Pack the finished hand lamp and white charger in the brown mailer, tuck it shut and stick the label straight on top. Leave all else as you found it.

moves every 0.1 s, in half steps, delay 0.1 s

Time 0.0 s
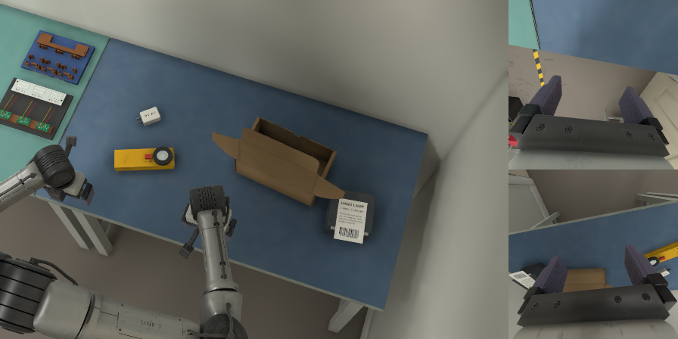C567 R488894375500600500405500531094e494829295 L398912403500600500595500469094e329871360

hold
L502496508502502500500
L505492519505502497500
L510484543511506493500
L516474564518510489500
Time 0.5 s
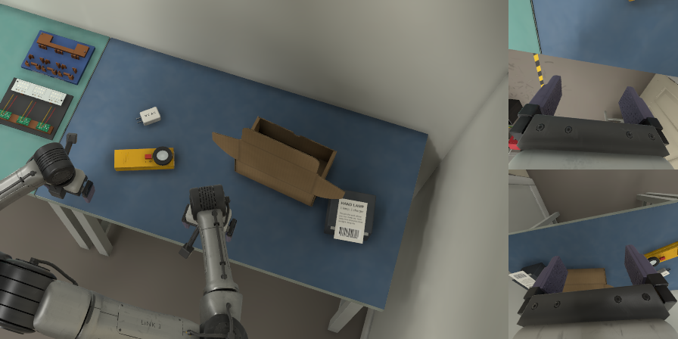C567 R488894375500600500405500531094e494829295 L399911406502600503595499468094e329870361

L521466584527514483500
L525462595536520477500
L527458601543524473500
L527456601545524473500
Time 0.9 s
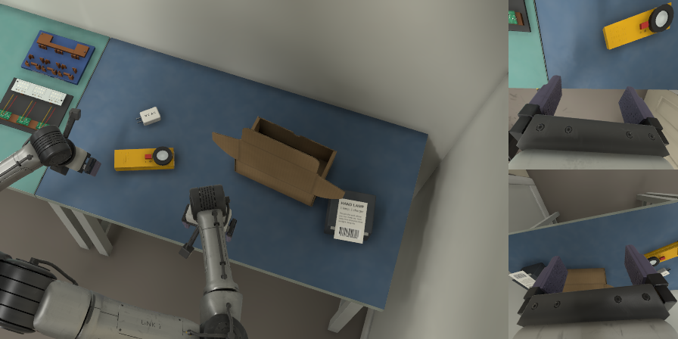C567 R488894375500600500405500531094e494829295 L403905422514597520590496458094e327869370

L526458597547524472500
L527458594546526470500
L527458592545526473500
L525456593545524473500e476482551
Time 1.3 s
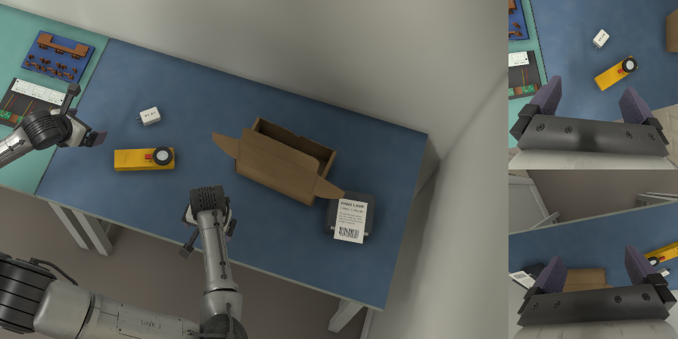C567 R488894375500600500405500531094e494829295 L410894445542577547578496438094e321867380

L524456589541520473500e480478552
L523458585536520477500
L521464575528516481500
L516470564521512487500
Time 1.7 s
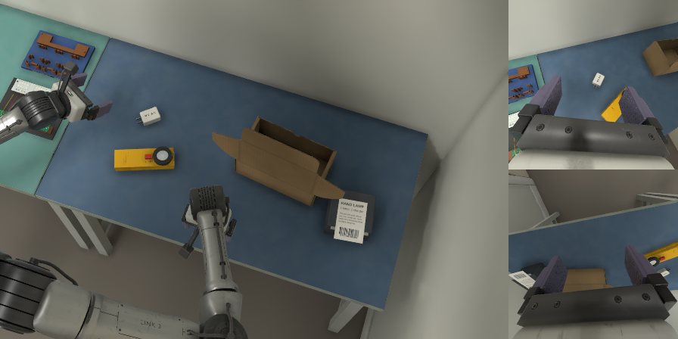C567 R488894375500600500405500531094e494829295 L415885464562553558567502426094e318862391

L511478547514508490500
L508486531509504494500
L504494516
L501498506
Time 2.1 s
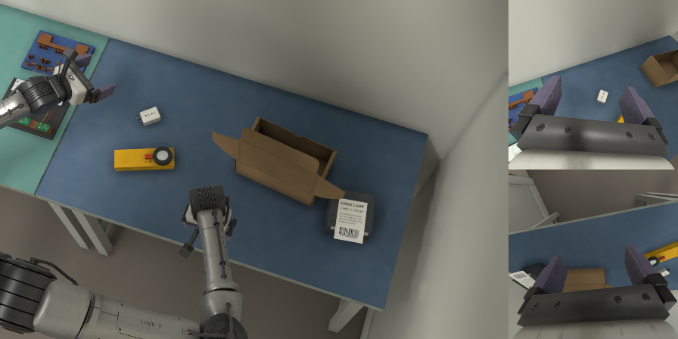C567 R488894375500600500405500531094e494829296 L417881473568543559564505423094e319857399

L500500500500500500500
L500500500
hold
B502500497
B507500489
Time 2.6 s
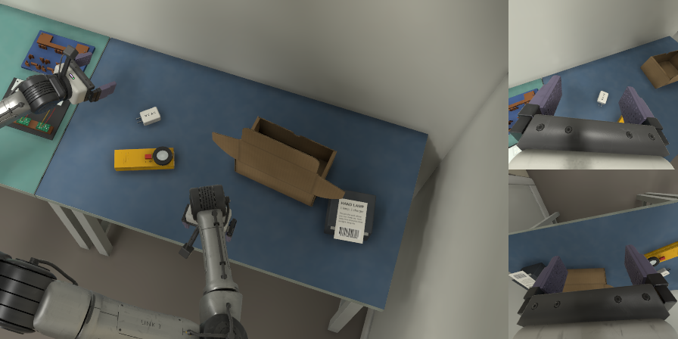C567 R488894375500600500405500531094e494829296 L418881474568543559564506423094e319857399

B515500477
B523500466
B531501455
B537503446
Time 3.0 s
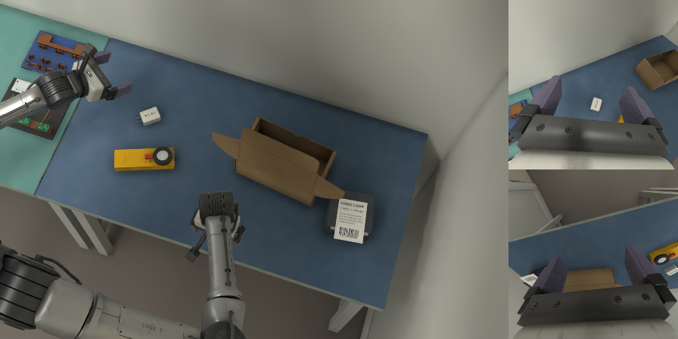C567 R495894371500600500408500539094e494829292 L432881475572543554557505418094e326857407

B543504438
B547506432
B550510427
B553514423
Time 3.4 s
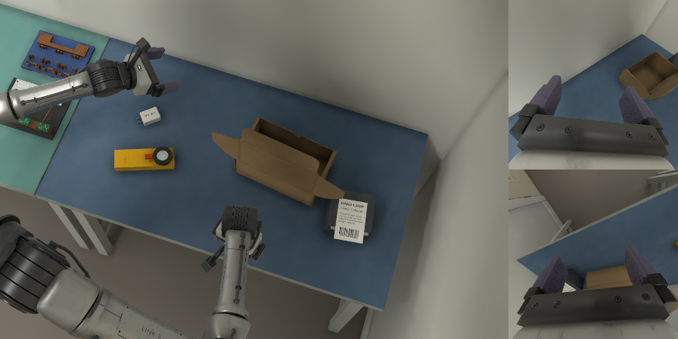C567 R507894362500600500417500556094e492829285 L466881476581543539541505409094e347857428

B554517421
B553519422
B550522423
B546524426
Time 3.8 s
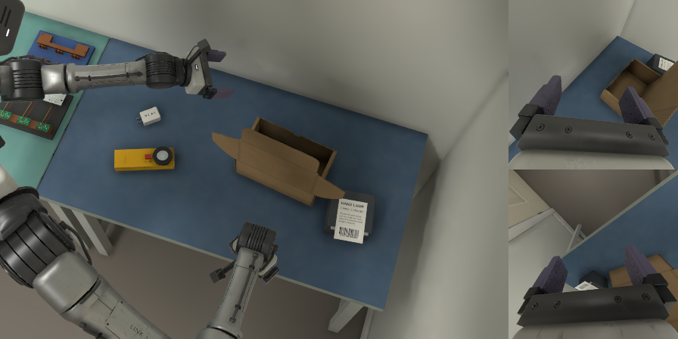C567 R515894351500600500432500573094e483829280 L502881472588543519518506402094e376857452

B541524431
B535524438
B529522446
B523519455
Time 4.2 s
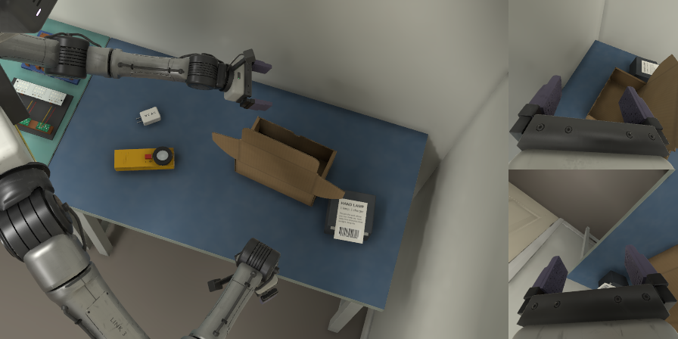C567 R515894342500600500448500586094e469829278 L526881463590543501498506400094e401857469

B517515465
B512511475
B506506487
hold
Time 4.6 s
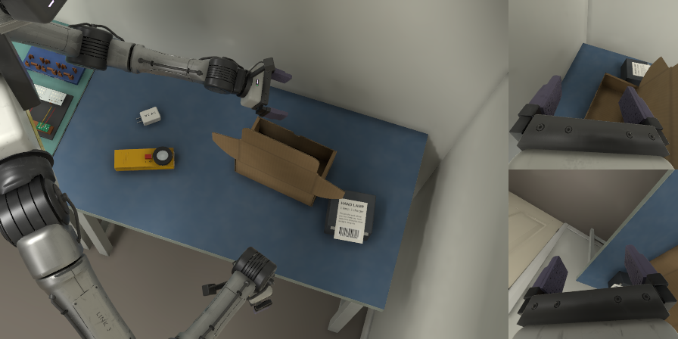C567 R513894337500600500457500590094e460829278 L536881457590543492488506401094e414857476

hold
hold
hold
hold
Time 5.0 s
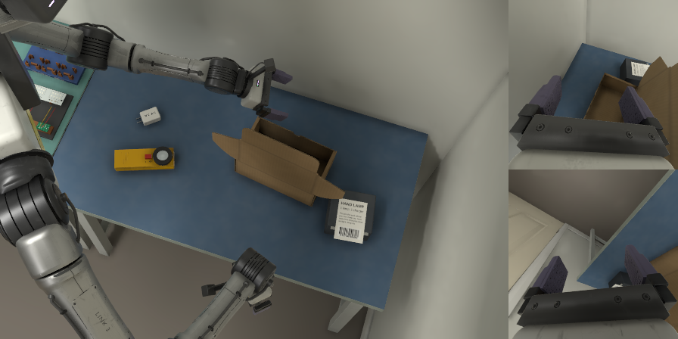C567 R513894337500600500457500590094e460829278 L536881457590543492488506401094e414857477

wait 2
R500508500e500508500 L500508500e500508500
R500522500e500522500 L500522500e500522500
R498536500e500536500 L500536500e500536500
R498548500e500544502 L500548500e500542498
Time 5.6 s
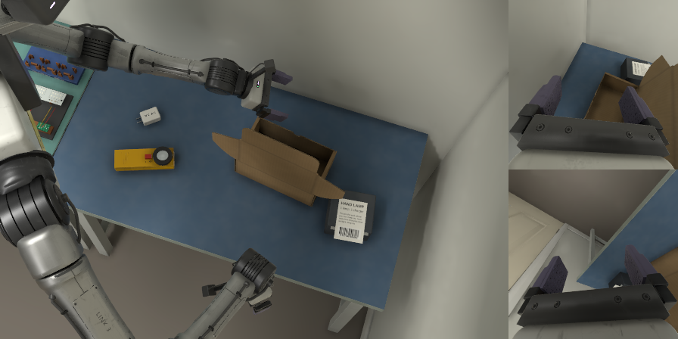C567 R513896337500600500457500590094e460831279 L536882457590543492488506401094e414859477

R500552500e499548502 L500552500e499544496
R502546500e499546502 L500546500e500542498
R500544500e500542500 L500542500e500542500
R500540500e500540500 L500540500e500542502
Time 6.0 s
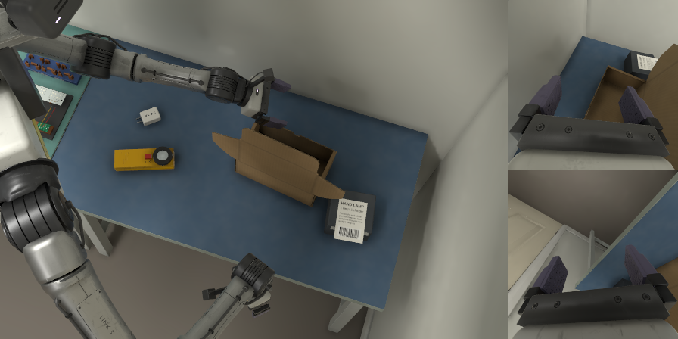C567 R513907337500600500457500590094e460841279 L536894457590543492488505401094e414868476

R500540498e500540500 L500542500e500542500
R500540498e500540500 L500540500e500540500
R500540500e500540500 L500540498e500540500
R500538500e500540500 L500538500e500540500
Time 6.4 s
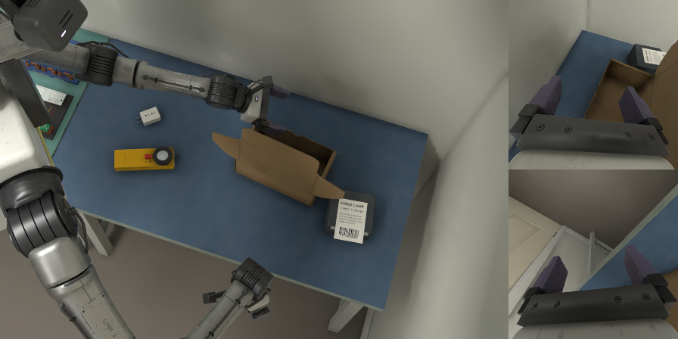C567 R513915337500600500457500590094e460850279 L536901457590543492488506401094e414877476

R500532500e501536498 L500532500e500540502
R500518500e503524495 L500518500e499530504
hold
hold
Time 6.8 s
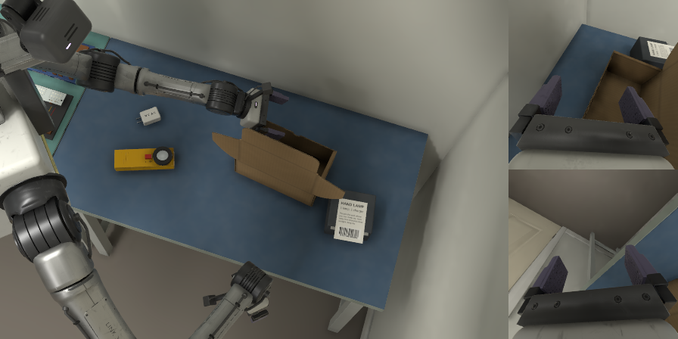C567 R513923337500600500457500590094e460857278 L536909457590543492488505401094e414885477

hold
hold
hold
R506506499498498492500 L502504500500502502460
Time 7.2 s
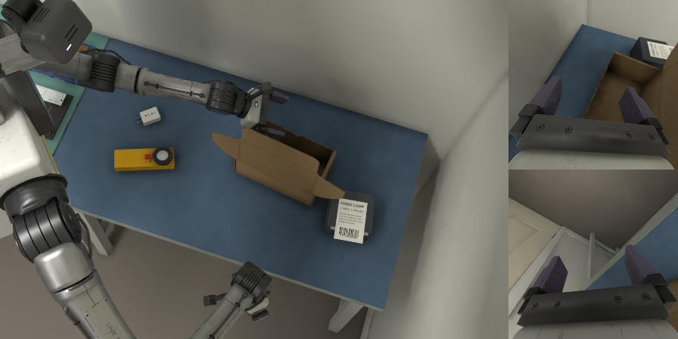C567 R513923337500600500457500590094e460857278 L536909457590543492488506401094e414885477

R513510495496494483500 L502508501499504504460
R522516490493488471500 L505514505499508506460
R532518488491482457500 L507520504500512510500
R539514490493476448500 L509520504500516516460
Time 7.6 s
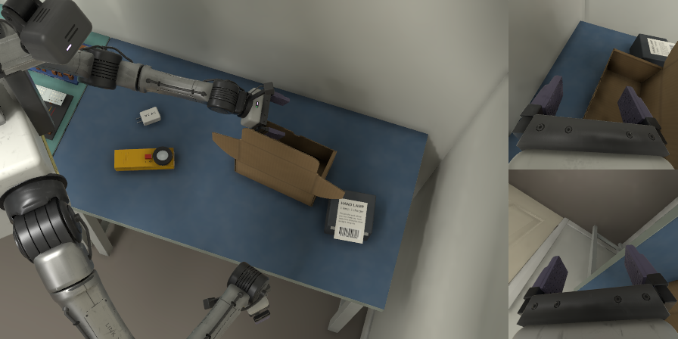C567 R516925336513599497453508588094e459857278 L536911457588545489485505401086e416883479

R542508494495472446500 L507518502501518522460
R540498496499466447500 L505514503504520526462
R535490502502462448500 L502510500505520530500
R531484507505458452500 L501504498508518533500
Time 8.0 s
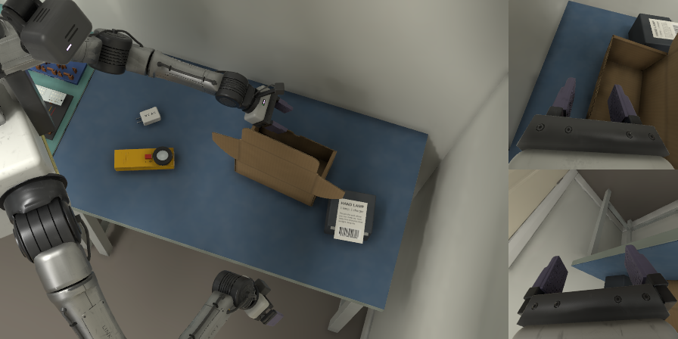C567 R524927335545589499445529578094e454857275 L538914458580556480474503404055e423874486

R524480513507454455500 L499500496511516534500
R519474518508450459500 L499494494511512536500
R511470520508450465500 L496492493512510534500
R505470521507454471500 L496488493511508526500
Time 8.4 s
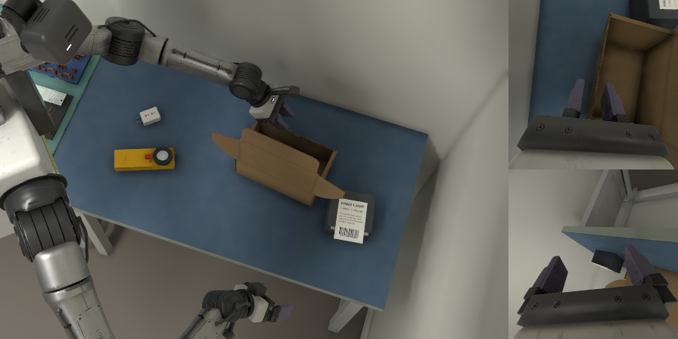C567 R530923337570568521436547560094e449855271 L538915457561575475461502408030e433864486

R500476518505462480500 L497488495507504519500
R498486515505474486500 L497490497505502513500
R499490511504484493500 L499492496
L500496498500500502500
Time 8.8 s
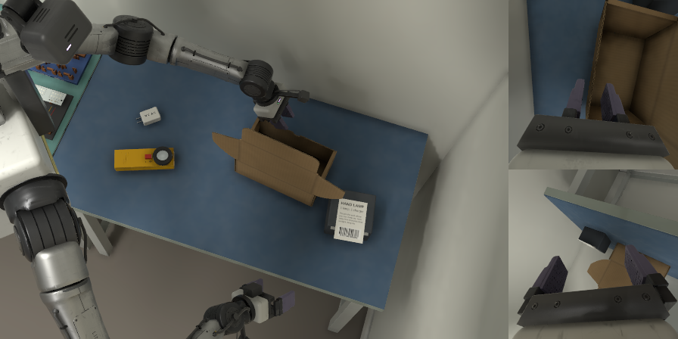C567 R530917341571553547430558541094e447853269 L537913456546586478457500410030e438859484

L498500500500500502500
L500500500
hold
L500502500
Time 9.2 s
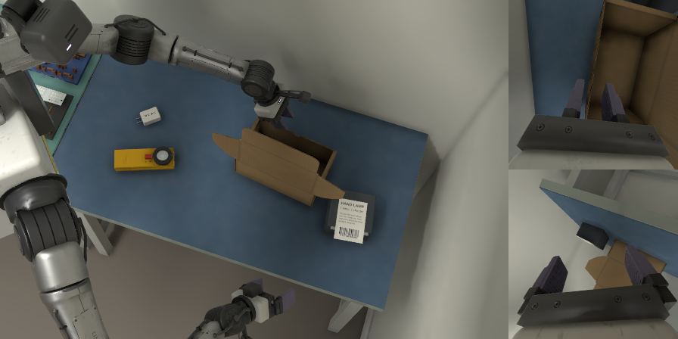C567 R530917342570551551429559539094e447853269 L537912456543588479456500410030e438858483

L500512500
L500526500
L500540498
L500550498500502498500
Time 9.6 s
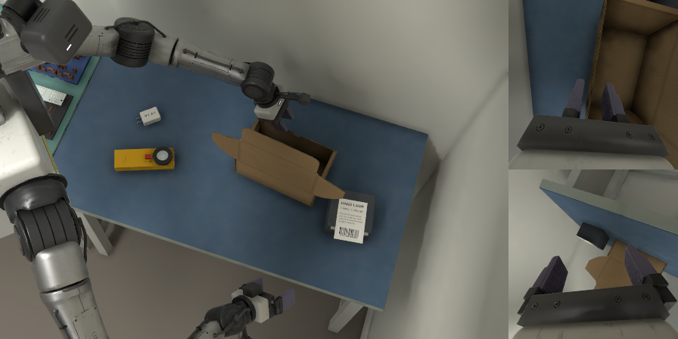C567 R530917342570551551429559539094e447853269 L537915456543588479456500410030e438859482

L498554499
L498550500500500500500
L500538500
L502526500
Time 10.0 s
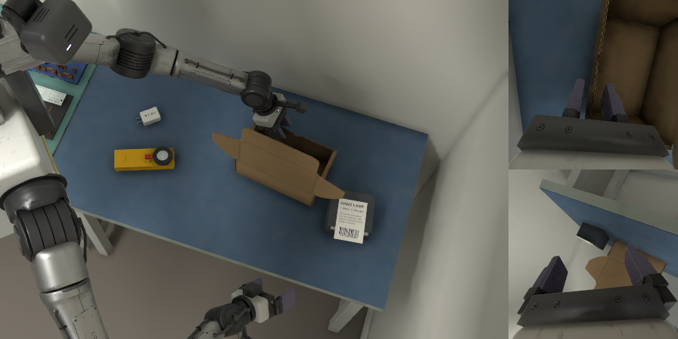C567 R530917342570551551429559539094e447853269 L537927455544587478456500410030e439861476

L500514500
hold
hold
L500500502500500500496
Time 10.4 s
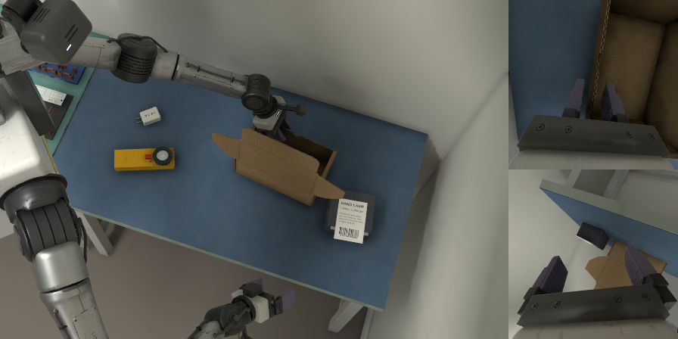C567 R530917342570551551429559539094e447853269 L537929455544587478456500410030e440861473

hold
hold
hold
hold
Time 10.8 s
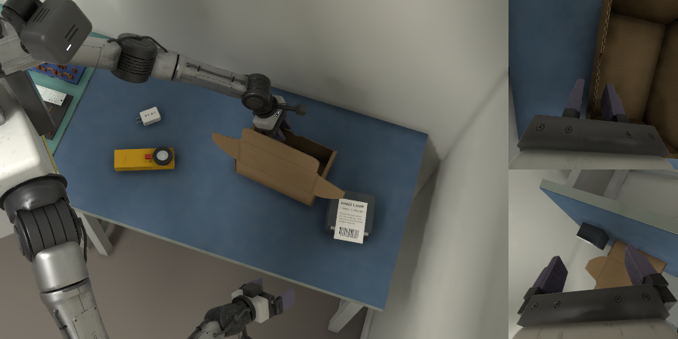C567 R530917342570551551429559539094e447853269 L537929455544587478456500410026e440861473

L500498500500500500496
hold
L500500500500500500496
hold
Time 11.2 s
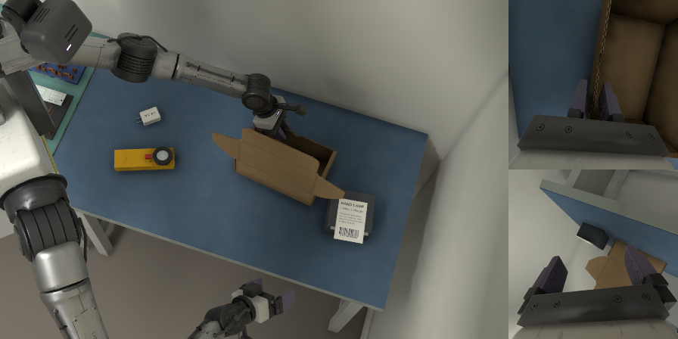C567 R530917342570551551429559539094e447853269 L537929455544587478456500410018e440861473

L500500500500500500496
hold
L500500500500500500496
hold
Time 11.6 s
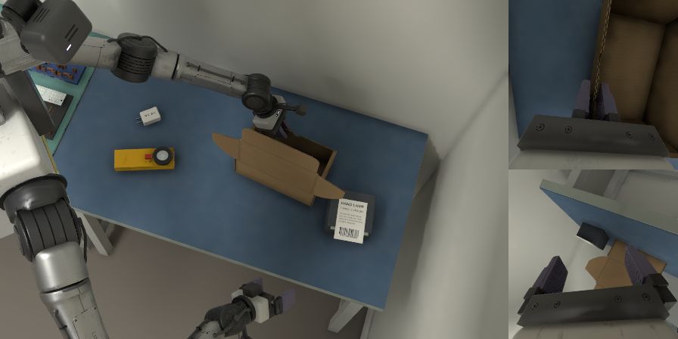C567 R530917342570551551429559539094e447853269 L537929455544587478456500410010e440861473

L500500500500500500497
hold
L500500500500500500497
hold
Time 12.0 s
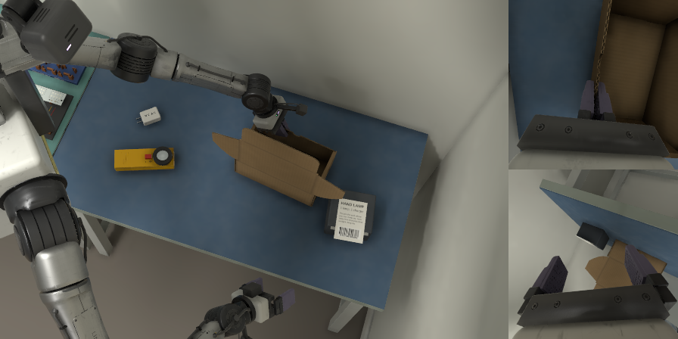C567 R530917342570551551429559539094e447853269 L537929455544587478456500410003e440861473

hold
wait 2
L500488500500500500506
L498478499
L488476495
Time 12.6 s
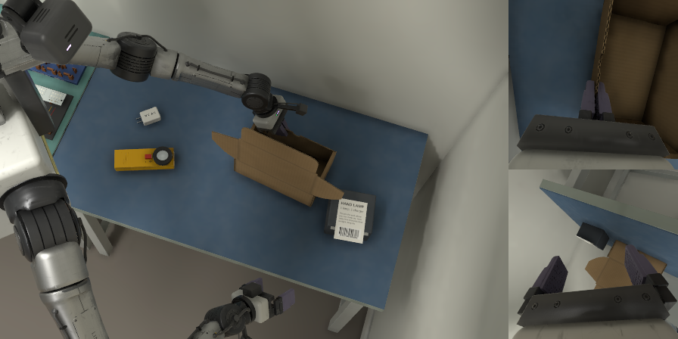C567 R530917342570551551429559539094e447853269 L537928455544587479456500410003e440861473

L472484486e474514545
L454492478
L442498473
L439500472
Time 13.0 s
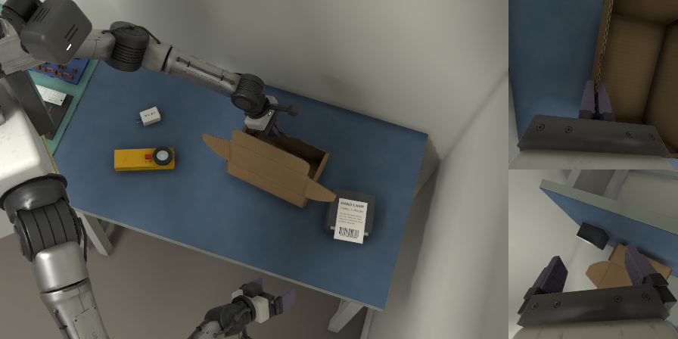C567 R530917342570551551429559539094e447853269 L531924453544587479456501410003e434864483

L439500472
L439500472
L439500472
L441500471
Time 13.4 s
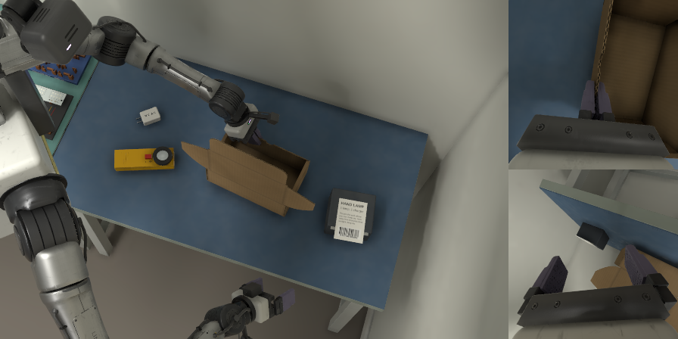C567 R530917342570551551429559539094e447853269 L516924446544587479456501410003e424871490

L446502474
L465510484
L484520492
L495520497
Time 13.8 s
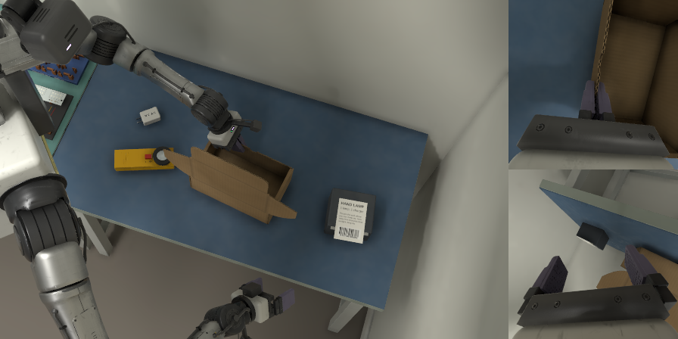C567 R530917342570551551429559539094e447853269 L507925442544587479456500410003e417875493

L500518498500500500521
hold
hold
hold
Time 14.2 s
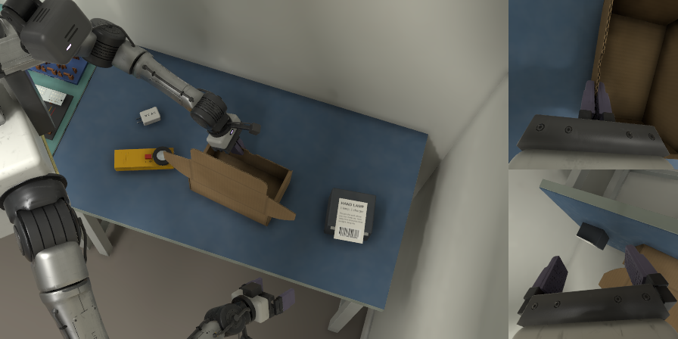C567 R530917342570551551429559539094e447853269 L506929441544587479456500410003e417876492

hold
hold
hold
hold
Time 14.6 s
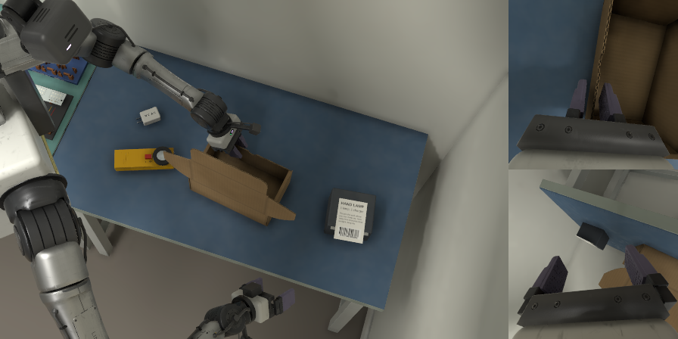C567 R530917342570551551429559539094e447853269 L506929441544587479456500410024e417876492

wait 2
L500486500e504492509
L500468500e506486515
L500446502
L498432500498500500540
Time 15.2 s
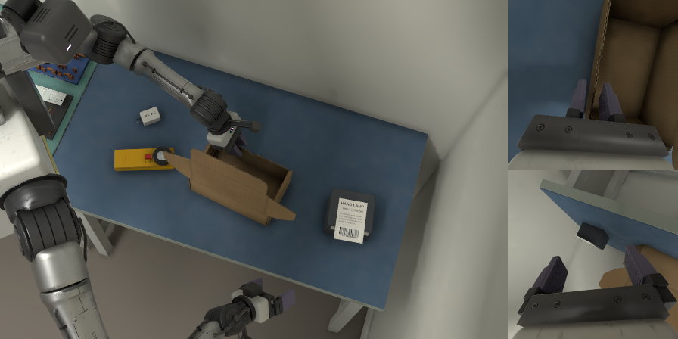C567 R530917342570551551429559539094e447853269 L506924441544587479456500410024e417875494

L486438501495498505540
L467456506494496510540
L438480515494494516540
L414498519495490522540
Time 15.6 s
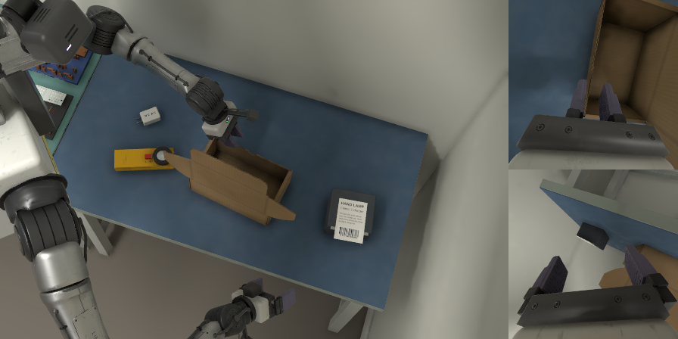C567 R530917342570551551429559539094e447853269 L501912442540589477458495409025e417872499

L400512522500486527540
L396518521503482530540
L394522514508478533532e458508523
L390522506511474534500e466510514
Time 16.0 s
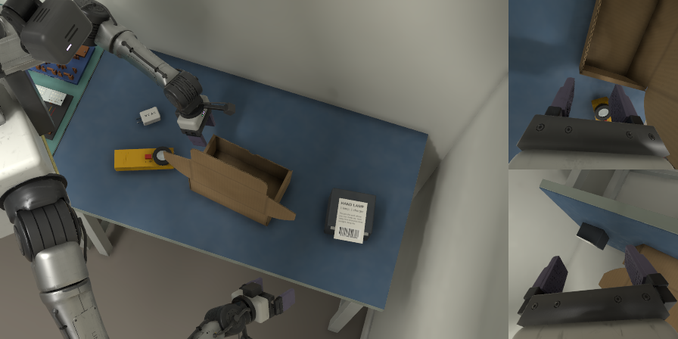C567 R530917342570551551429559539094e447853269 L480915447524595481471489405061e406873506

L390522496513474536500
L390520488515474535500
L396516478514474532500
L403514472511478528500
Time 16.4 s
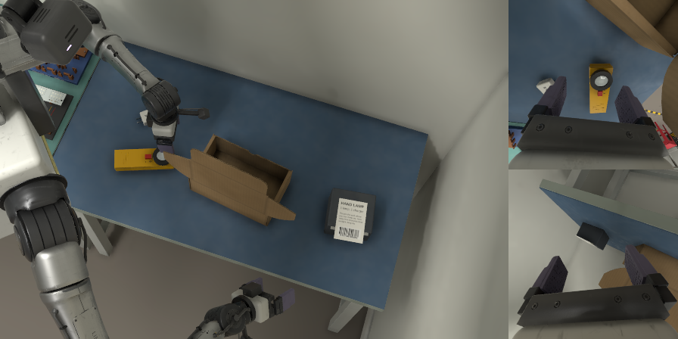C567 R530917342570551551429559539094e447853269 L456919446502600493492494401080e399877508

L416510469510482522500
L431508472506488517500
L454506478504492509500
L472502486503496505500
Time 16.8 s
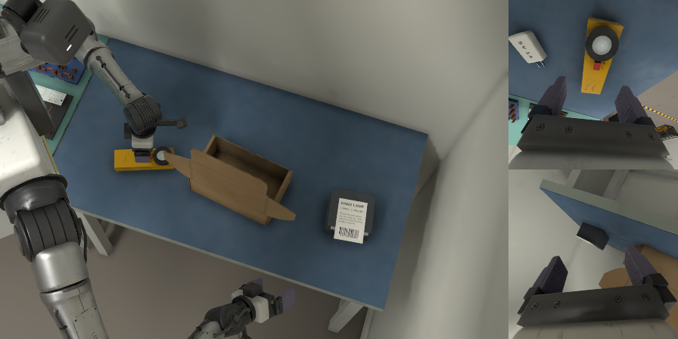C567 R530917342570551551429559539094e447853269 L440921440488599499504499400080e394882504

L488500495
L498500499
hold
hold
L498516499498500500500
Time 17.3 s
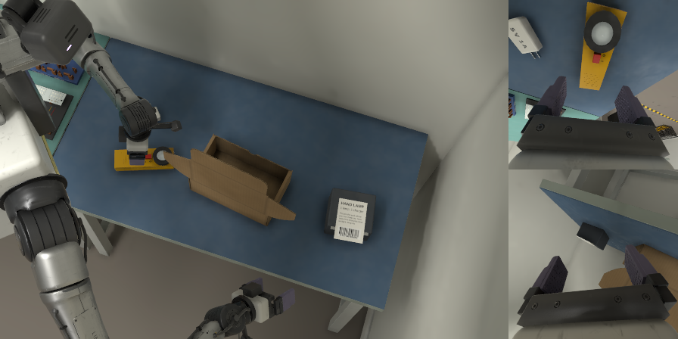C567 R530917342570551551429559539094e447853269 L437921439487599500505500400080e393883503

L495536497
L491556498
L489568499
L490566500
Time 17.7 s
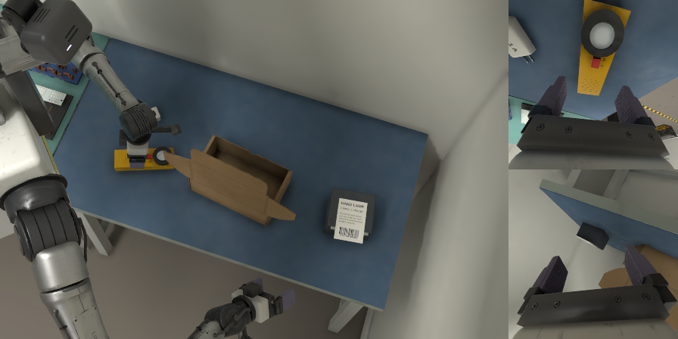C567 R530917342570551551429559539094e447853269 L436928438486599499505500400080e391885502

L492556500e488506495
L494542499
L498528500
L498514500
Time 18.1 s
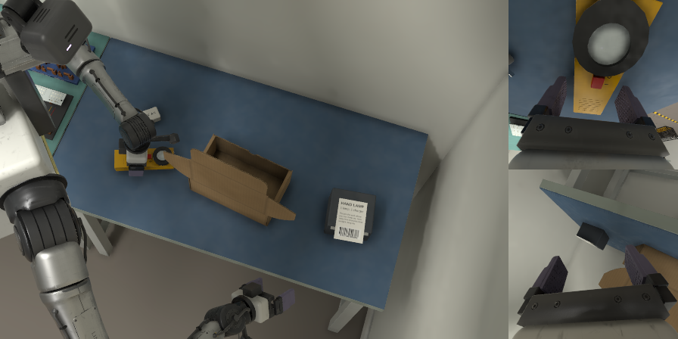C567 R530917342570551551429559539094e447853269 L434940438486599499505500400080e388887500

hold
hold
L500500500500500502468
hold
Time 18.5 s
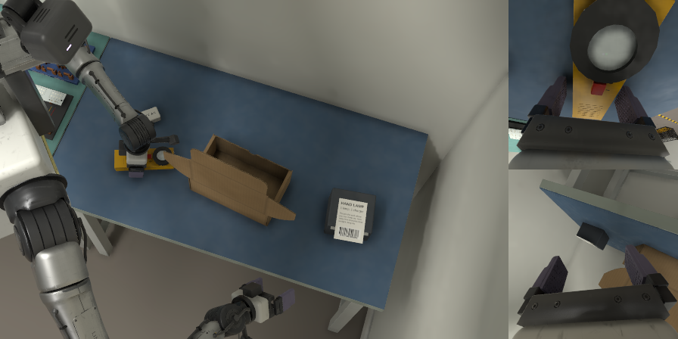C567 R530917342570551551429559539094e447853269 L434942438486599499505500400080e387887500

hold
hold
hold
hold
